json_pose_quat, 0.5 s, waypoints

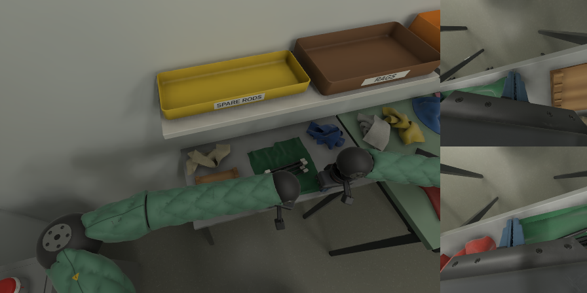R 601 -198 14, 0 1 -100, 6 100 1, 2. L 590 12 18, 8 -5 -100, 47 88 -1, 2. Base. Camera 417 211 748, 52 -9 -85, -21 -98 -3
{"right": {"position": [0.601, -0.198, 0.014], "rotation": [0.001, 0.030, 1.000, 0.004], "gripper": 0.002}, "left": {"position": [0.590, 0.012, 0.018], "rotation": [0.045, 0.242, 0.969, -0.014], "gripper": 0.002}, "base": [0.000, 0.000, 0.000]}

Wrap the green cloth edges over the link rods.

{"right": {"position": [0.610, -0.198, 0.028], "rotation": [-0.003, 0.127, 0.991, 0.037], "gripper": 0.000}, "left": {"position": [0.597, 0.010, 0.027], "rotation": [0.051, 0.129, 0.990, -0.039], "gripper": 0.000}}
